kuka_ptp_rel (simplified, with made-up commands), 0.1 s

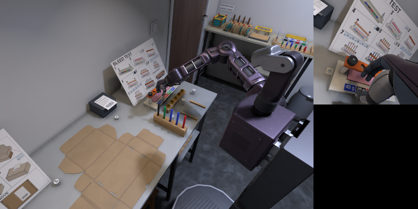R joints 109 18 -119 97 -115 63 -84, 565 -16 129, 1 0 -100, 99 -12 1, 26, tips 13 22 104, 20 60 105, 5 61 105, -8 34 55, -18 33 50. Torso joints 711. Base. Camera -57 574 843, 54 -49 -69, -65 -76 3

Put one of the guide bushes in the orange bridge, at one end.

PTP_REL {A1 -0.16, A2 2.63, A3 -0.83, A4 3.61, A5 -2.86, A6 -1.90, A7 -0.95}
GRIP(30.5)
